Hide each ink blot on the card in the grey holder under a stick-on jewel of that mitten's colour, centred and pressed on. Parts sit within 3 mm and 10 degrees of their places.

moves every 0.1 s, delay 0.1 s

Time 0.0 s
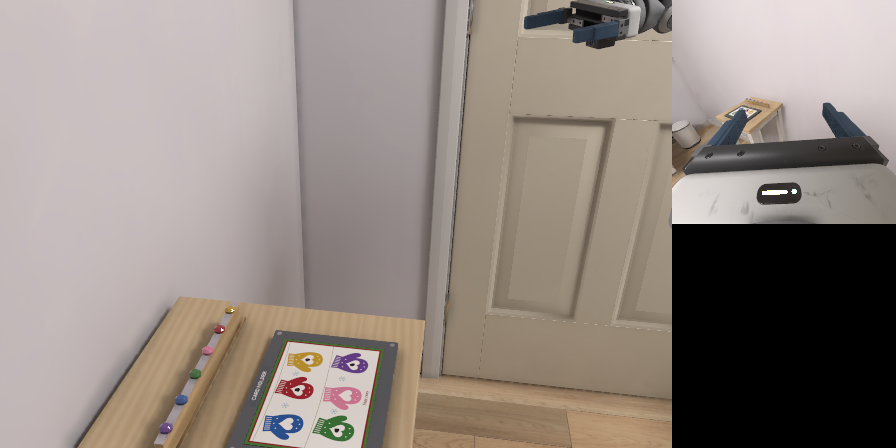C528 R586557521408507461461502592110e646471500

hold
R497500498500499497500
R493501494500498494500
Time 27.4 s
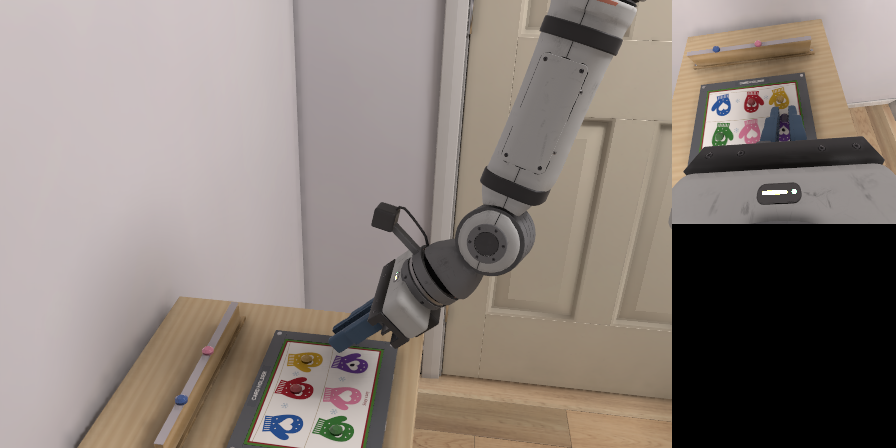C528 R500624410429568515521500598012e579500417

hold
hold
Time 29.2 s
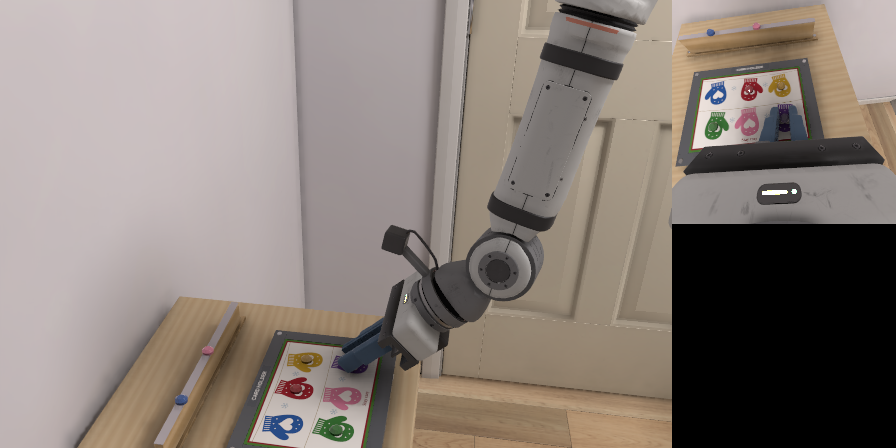C528 R503630408428568515521500598018e578504414

R501499500
R502492500
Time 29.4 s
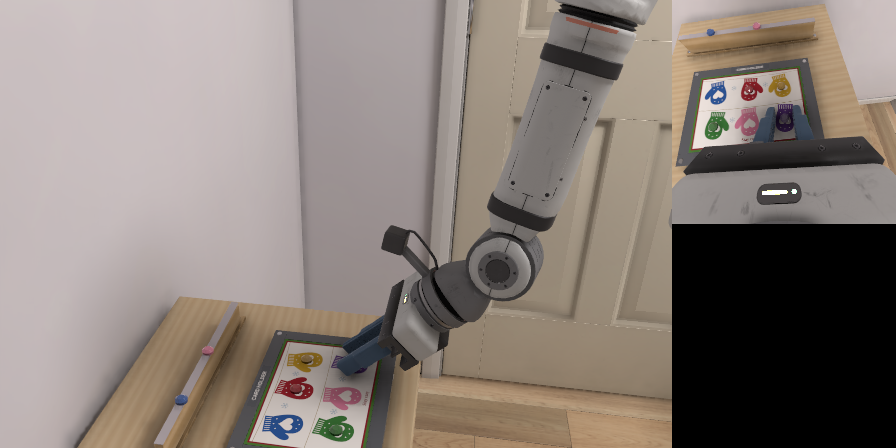C528 R503630408429568515521500598024e578504414

R503483499
R510471498
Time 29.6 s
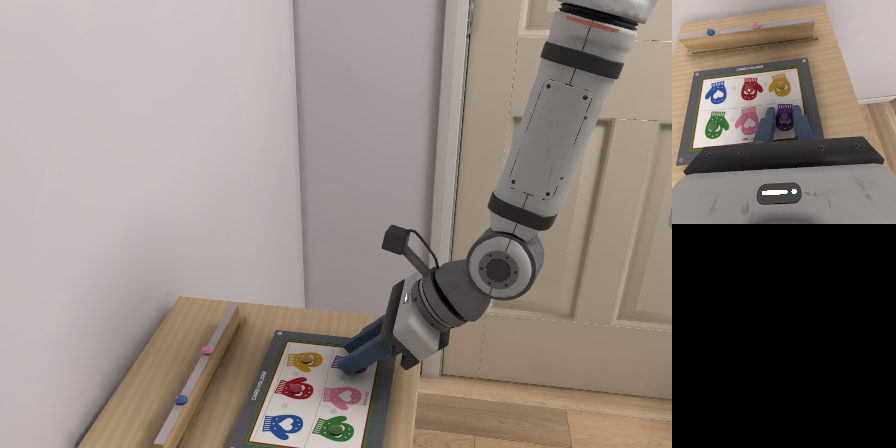C528 R503630408429568515521500598024e578503415

R517463497500500500540
R523461496500500500540
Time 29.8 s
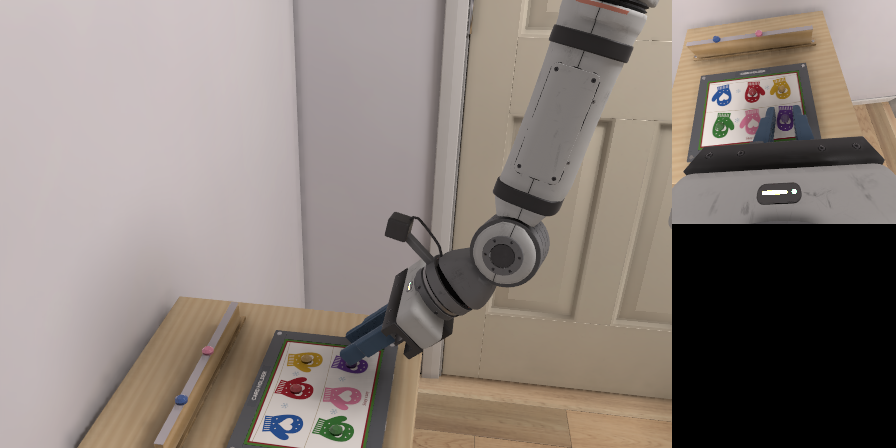C528 R505624408429568515521500598024e581499415

R525466495500500500540
R522474496500500500540
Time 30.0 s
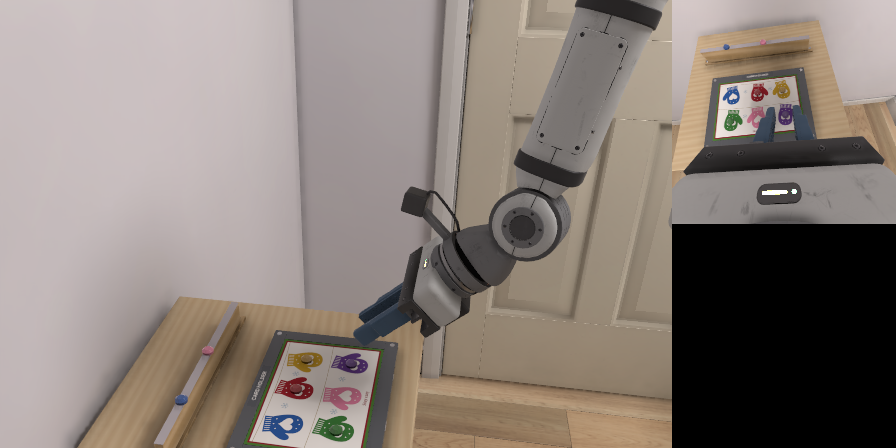C528 R509616407429568515521500598026e587492416

R517481496500500500540
R510490498500500500540
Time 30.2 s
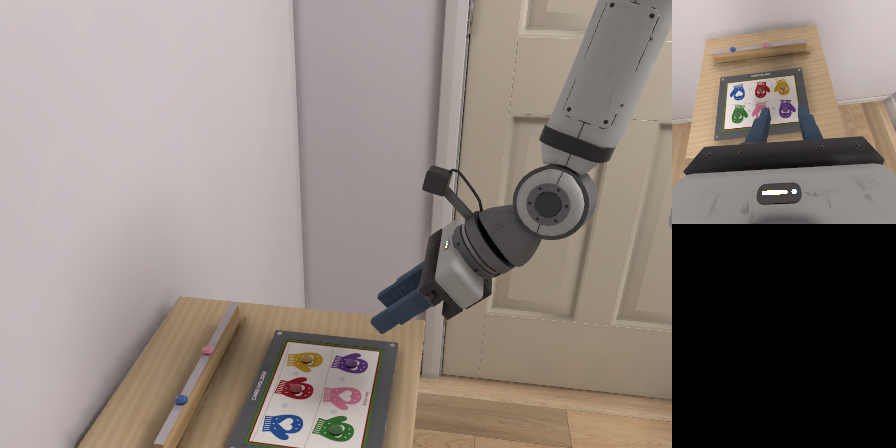C528 R513612406429568515521500598039e592487417

R504496499500500500540
R501499500500500500540
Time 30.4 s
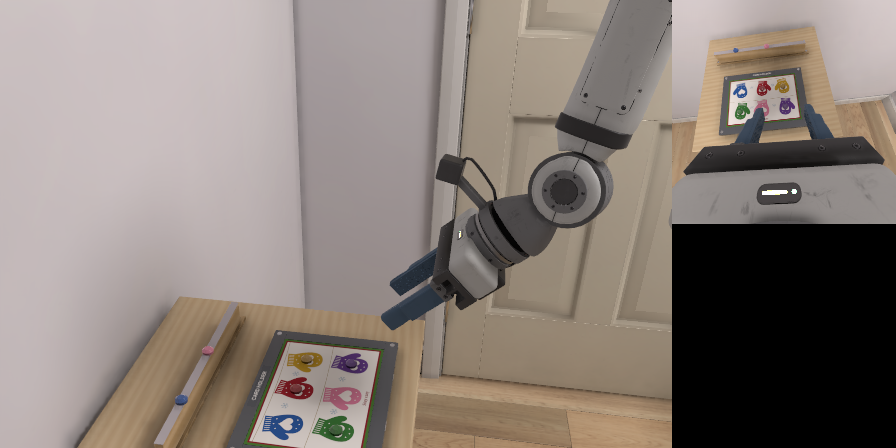C528 R516608405428568515521500598062e595484417

R500500500500500500539
hold
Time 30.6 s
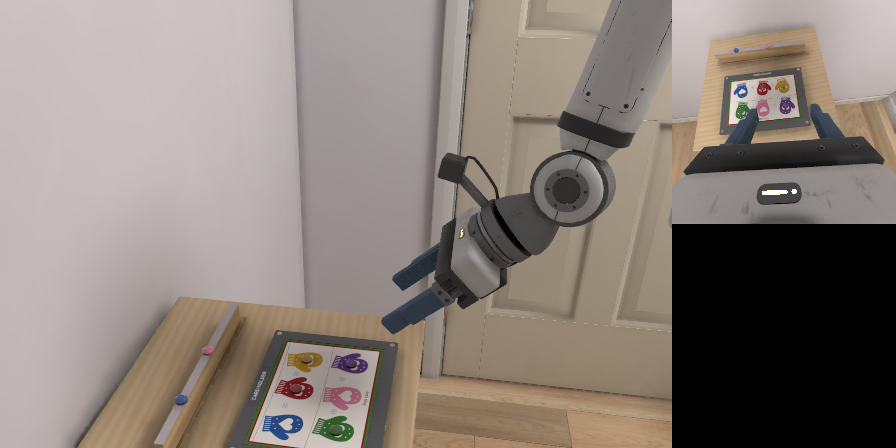C528 R516608405428568515521500598080e595484417

hold
hold
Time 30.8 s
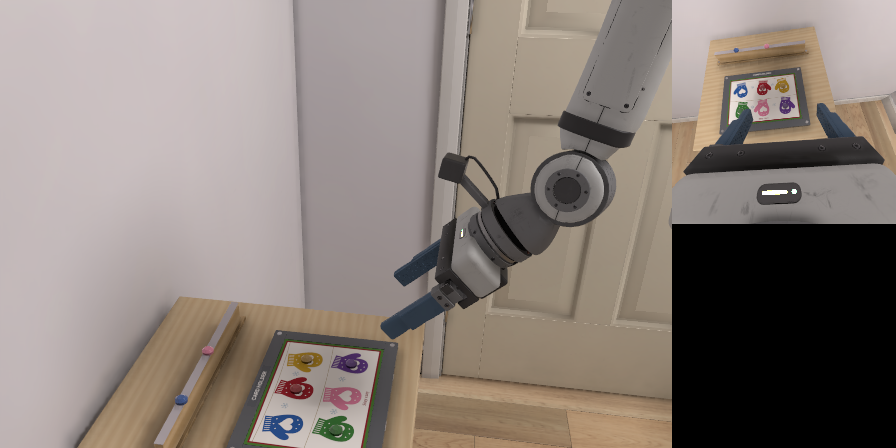C528 R516608405428568515521500598098e595484417

hold
hold
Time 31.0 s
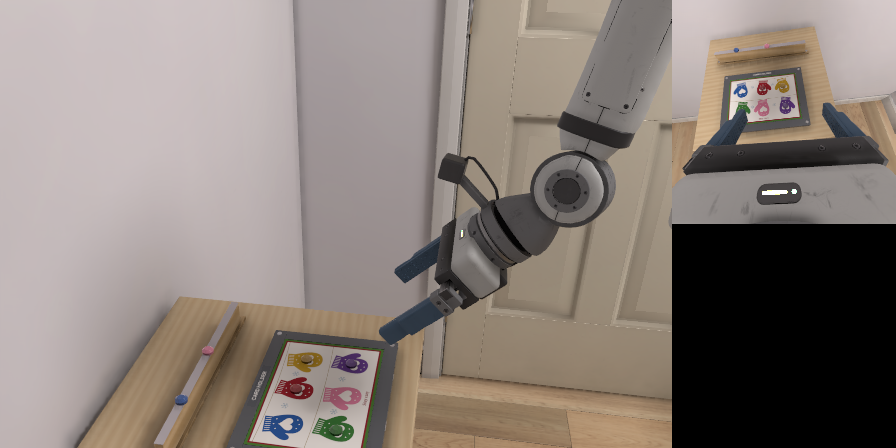C528 R516608405428568515521500598110e595484417

hold
hold
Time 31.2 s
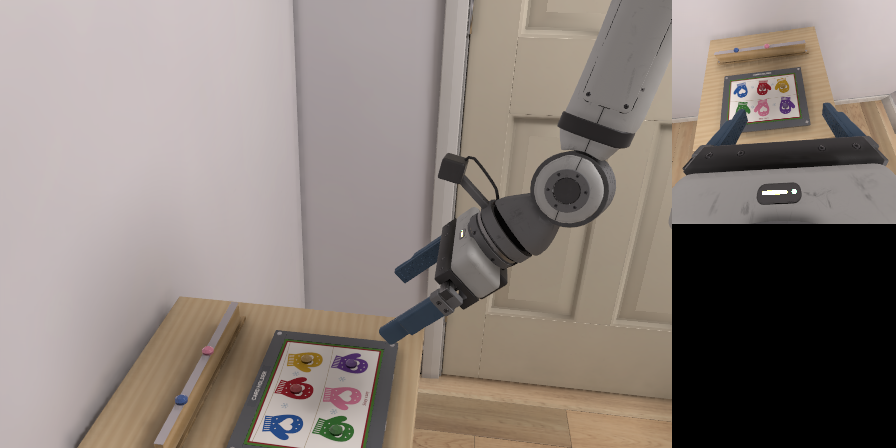C528 R516608405428568515521500598110e595484417

hold
hold
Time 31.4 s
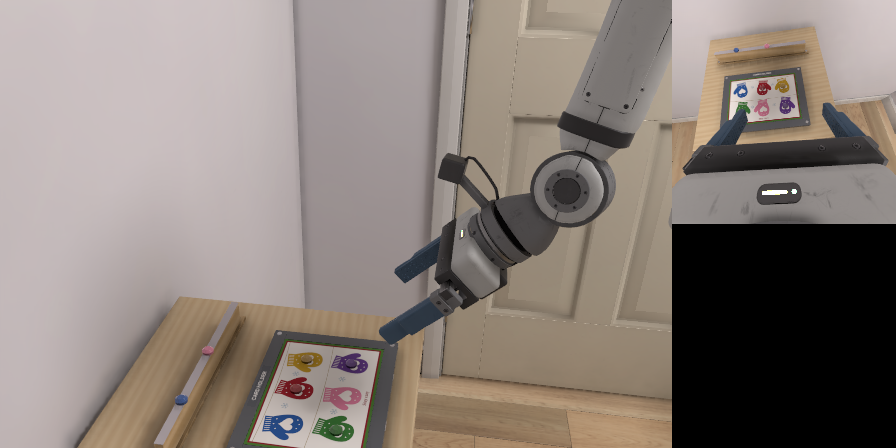C528 R516608405428568515521500598110e595484417

hold
hold
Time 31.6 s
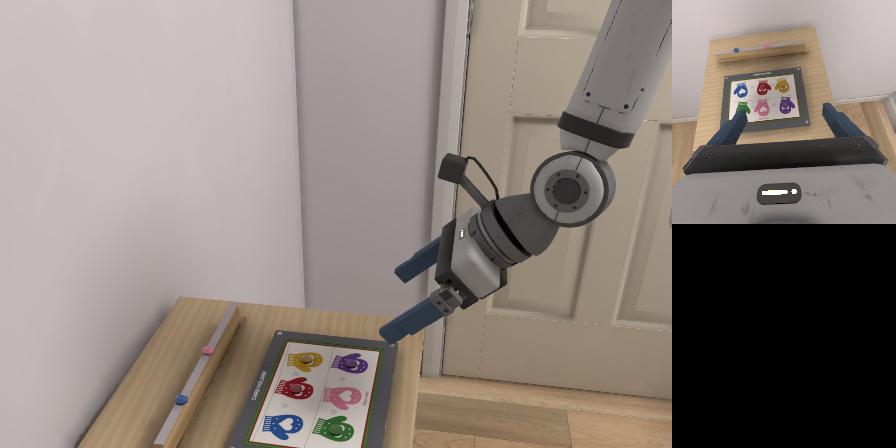C528 R516608405428568515521500598110e595484417

hold
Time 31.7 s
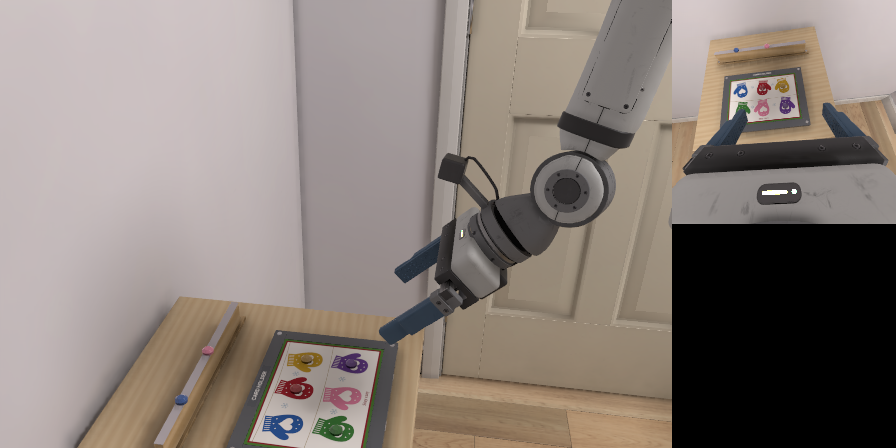C528 R516608405428568515521500598110e595484417

hold
hold
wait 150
done
